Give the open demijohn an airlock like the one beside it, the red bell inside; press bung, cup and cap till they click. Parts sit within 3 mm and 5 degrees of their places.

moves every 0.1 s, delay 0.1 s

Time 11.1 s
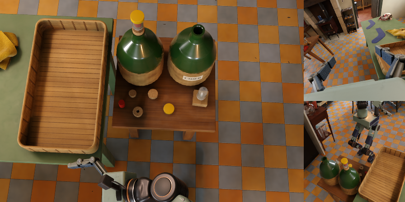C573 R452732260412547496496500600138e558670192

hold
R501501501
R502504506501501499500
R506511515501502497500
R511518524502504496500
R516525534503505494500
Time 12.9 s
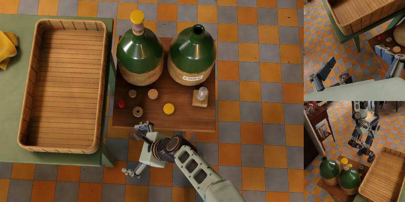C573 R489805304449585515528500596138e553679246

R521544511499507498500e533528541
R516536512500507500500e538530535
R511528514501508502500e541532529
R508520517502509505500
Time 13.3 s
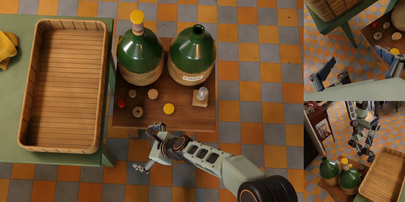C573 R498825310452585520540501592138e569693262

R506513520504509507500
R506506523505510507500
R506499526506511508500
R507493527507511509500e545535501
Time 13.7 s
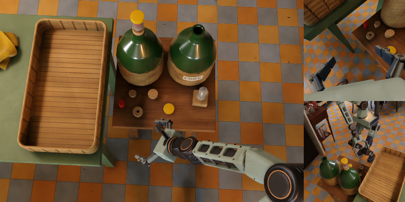C573 R500828319448579531552500586138e589708268

R509489528507512509500e542534497
R510486528507512509500e538533494
R512484527507511508500e534531492
R513483524507510507500e529527491
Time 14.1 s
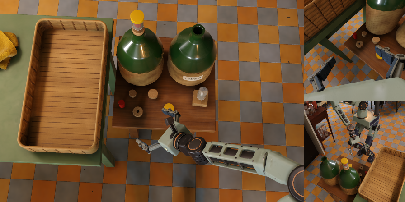C573 R504823331445568548566500575138e605721266

R513485521506509506500
R512487517505507505500
R509490512504505504500
R506494508503504502500
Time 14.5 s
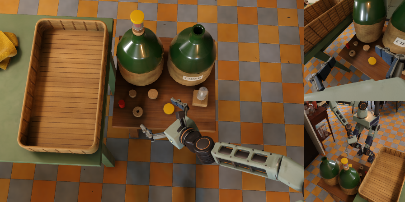C573 R509817340446559560575500567138e613728262

R503497504
hold
R500500500500500501500
hold
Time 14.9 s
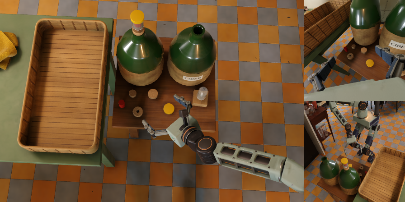C573 R511815341447558563576500564138e614730262

R500500500500500500500
R498501500500501500460
R494503501500503500460
R488506503500507500460
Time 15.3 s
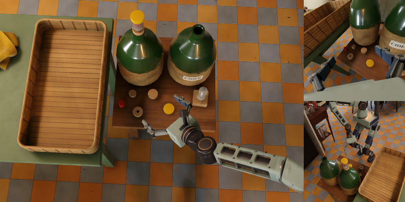C573 R510816341448557563577500563136e613731263

R480509505500512500460
R474512507500515500460
R472515508500516500460
R471521508500517500472
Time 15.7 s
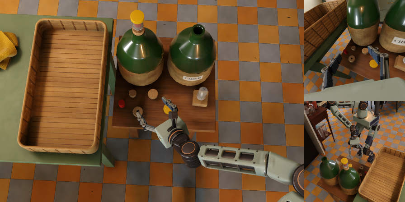C573 R501820344460557572588500548085e602741276

R473527507501516500500
R478530505501513500500
R485533503500509500500
R493528502
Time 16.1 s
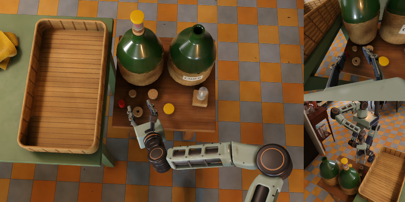C573 R490832346477557579596500528064e584756287

R498519501500501500500
R500510500
hold
hold
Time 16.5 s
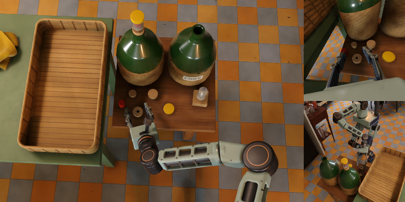C573 R489840347478557579596500526064e583761288

hold
R500504500
R501510500
R501515500
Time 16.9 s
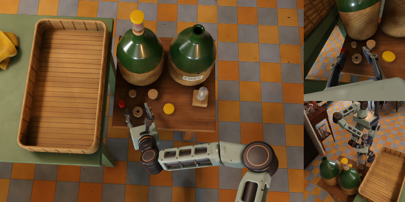C573 R489841347478557579596500526064e583762288

R500516500500501500500
R500512500
R500507500500500500465
R500503500
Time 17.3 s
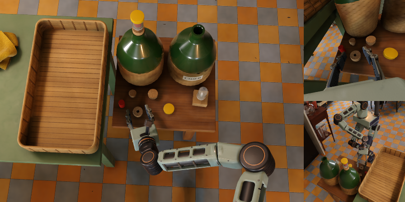C573 R489847347479557579597500526064e582766288

R500502500
hold
hold
hold
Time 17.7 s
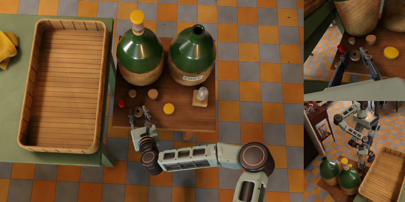C573 R489848347479557579597500526041e582766288

hold
hold
R500492500
R501483500
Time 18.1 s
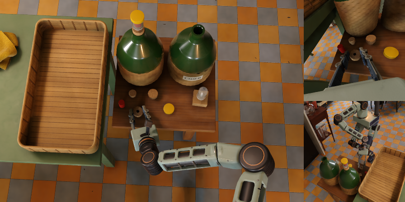C573 R489847347479557579597500526040e582765288

R506469503
R511459507500501499500
R517453511
R521453514500501500500
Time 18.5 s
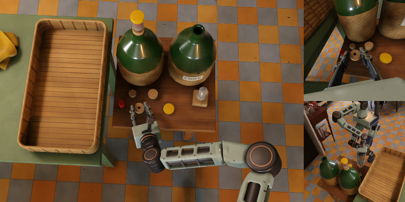C573 R493832349480557579597500525040e587752286

R525455516500502500500e521467485
R526456517500502500500
R527456519500502500500
R528456519500502500500
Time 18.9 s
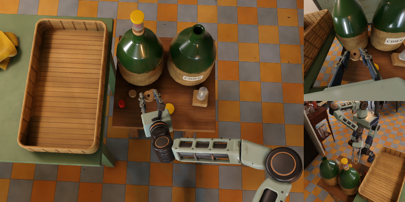C573 R504812356481558580597500523040e596736279

R529457519501502500500
R529459519501502500500
R531460521500502500500
R531460521500503500500e510476479
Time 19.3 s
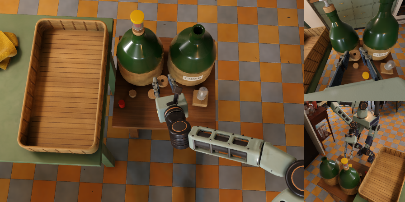C573 R517793365484557580598500520040e602722269

R530460520e507479481
R532460521500502500500e505479481
R532461521500502500500e503481483
R532463521501503500500e502485486
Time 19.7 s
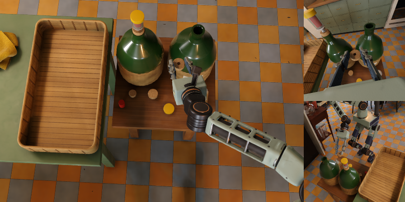C573 R531776374486558581599500517040e604713261

R530467520e502489489
R526473517500502500500e501494493
R518485512
R511496507
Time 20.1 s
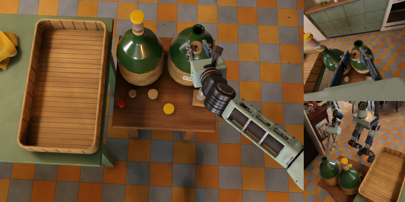C573 R543762382489557581599500514040e605710257

R505501503
hold
hold
hold
hold
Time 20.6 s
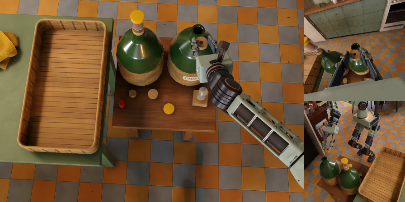C573 R545762383489557581599500513040e605711257

R499500505
R499500512
R498500520
R498500526
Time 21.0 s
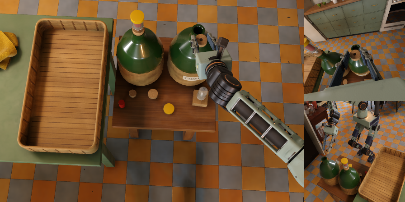C573 R544762388489557581599500514040e603712261

R498502528
R499503525
R499503518
R499503510
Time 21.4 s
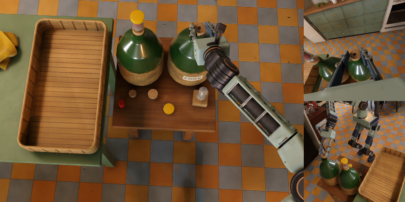C573 R544764399489558581599500513040e598717268

R500501504
R501500501
hold
hold
hold
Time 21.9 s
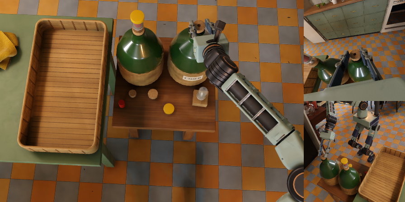C573 R543764400489557581599500513040e598718269

R500501500
hold
R500502500
R500503500
R500505500
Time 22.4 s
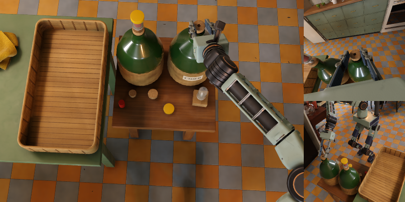C573 R543765400489557581599500513040e598718269

R500506500
R500506500
R500505500
R500505500
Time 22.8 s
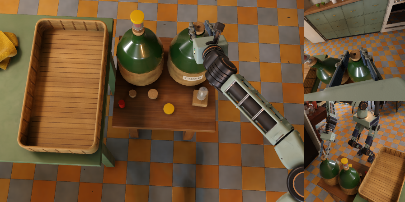C573 R543767400489557581599500513040e598719269

R500506500
R500506500
R500506500
R500509500e502506503
